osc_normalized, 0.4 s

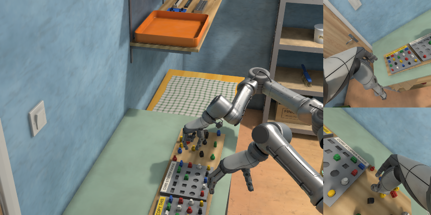R 645 -245 76, 2 3 -100, 100 -5 1, 15, tips 15 29 135, 16 73 136, 7 46 80, -11 43 71. L 549 246 279, 0 0 -100, -100 0 0, 104, tips 9 10 133, 25 -112 135, 6 -113 135, -11 -113 131. Base. Camera 751 1284 1164, 2 -86 -50, -100 -2 1

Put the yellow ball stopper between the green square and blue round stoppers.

[-0.072, -0.374, -0.097, -0.050, 0.003, 0.135, 0.71, 0.000, 0.000, 0.000, 0.000, 0.000, 0.000, 0.000, 0.000, 0.000, 0.000, 0.000, 0.000, -0.001, -0.003, 0.001, 0.000, 0.000, 0.000, -1.00, 0.000, 0.000, 0.000, 0.000, 0.000, 0.000, 0.000, 0.000, 0.000, 0.000, 0.000, 0.000, 0.000, 0.000, 0.000]
